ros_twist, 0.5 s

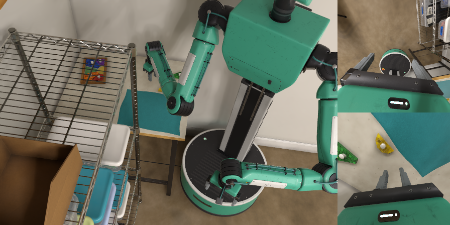R 116 -522 77, 1 -1 -100, 99 -11 1, 34. L 542 125 166, 0 0 -100, 0 -100 0, 110. Base. Camera 1135 205 1416, -52 -31 -80, -57 82 5

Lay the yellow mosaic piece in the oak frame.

right_twist: {linear: {x: -0.026, y: 0.126, z: -0.049}, angular: {x: 0.01, y: 0.00, z: -0.52}}
right_gripper: {position: 0.036}
left_twist: {linear: {x: 0.000, y: 0.001, z: 0.000}, angular: {x: 0.00, y: 0.00, z: 0.00}}
left_gripper: {position: 0.110}
cmd_vel: {linear: {x: 0.000, y: 0.000}, angular: {z: 0.000}}
